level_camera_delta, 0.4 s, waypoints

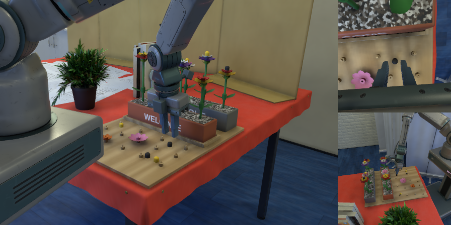R 18 383 893, 10 99 13, 78 0 -63, 24. Base. Camera 442, 1 34 94, 100 -4 0

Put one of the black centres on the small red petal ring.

R500533500500496500500 B500500500
